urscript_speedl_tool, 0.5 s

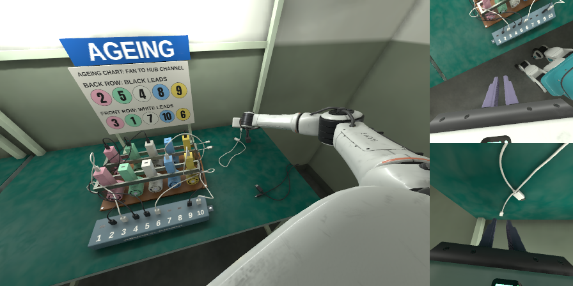R 166 505 712, 8 65 76, -99 0 11, 28. L -384 225 -13, 0 100 0, 100 0 -4, 14. Base. Head -31 42. Camera 566, 0 67 74, 100 0 0

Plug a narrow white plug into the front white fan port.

speedl(in_tool([0.015, -0.002, 0.106, 0.03, 0.01, 0.02]), a=5) # right
rq_move(199) # right
speedl(in_tool([0.000, 0.000, 0.000, 0.00, 0.00, 0.00]), a=5) # left
rq_move(226) # left
set_base([0.000, 0.000, 0.000])
set_head([0.00, 0.00])
